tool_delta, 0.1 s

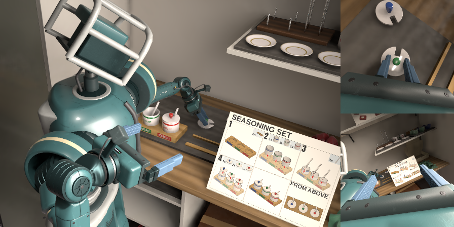R -11 519 679, 68 15 72, 71 11 -69, 110. L 199 1050 1561, 55 83 -8, -13 -1 -99, 33. Base. Camera 1089, 2 55 84, 100 -4 0

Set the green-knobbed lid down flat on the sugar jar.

R500500500 L500500500500500500479 B500500500
